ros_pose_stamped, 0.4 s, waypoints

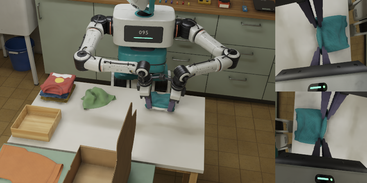R 378 48 20, -17 17 -97, 97 -12 -19, 8. L 396 154 21, -20 -12 -97, -97 15 19, 9. Base. Camera 1850 -19 1184, -81 0 -59, -2 100 3
right_pose: {position: {x: 0.3785, y: 0.0477, z: 0.0204}, orientation: {x: -0.748, y: -0.652, z: 0.007, w: 0.121}}
right_gripper: {position: 0.0076}
left_pose: {position: {x: 0.3957, y: 0.1536, z: 0.0206}, orientation: {x: 0.653, y: -0.748, z: -0.023, w: 0.115}}
left_gripper: {position: 0.0088}
base: {forward: 0.0000, left: 0.0000, turn_left: 0.000}

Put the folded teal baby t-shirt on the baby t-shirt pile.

right_pose: {position: {x: 0.3730, y: 0.0470, z: 0.0472}, orientation: {x: -0.750, y: -0.653, z: 0.002, w: 0.106}}
right_gripper: {position: 0.0054}
left_pose: {position: {x: 0.3877, y: 0.1557, z: 0.0484}, orientation: {x: 0.653, y: -0.749, z: -0.016, w: 0.109}}
left_gripper: {position: 0.0064}
